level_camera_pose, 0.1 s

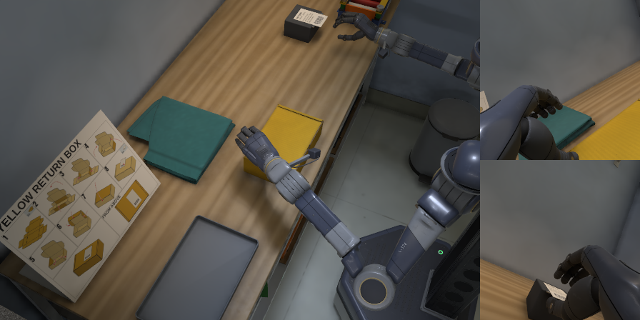R 352 1098 1437, -78 52 35, -40 -84 36, 30, tips 15 25 124, 21 69 125, 4 69 125, -12 70 122, -27 72 109. L 39 1059 870, -15 75 65, 57 60 -57, 70, tips 15 -4 124, 21 -89 125, 4 -89 125, -12 -90 122, -27 -90 109. Base. Camera 2008, -1 79 61, 100 1 0
R588774609422552535460416536030t500500500i500500500m500500500r500500500l500500500 L510765467485575565557560443070t500500500i500500500m500500500r500500500l500500500 B500500500

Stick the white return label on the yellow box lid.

R591777621422549539459413527030 L510765467478582553553556436070l499499500
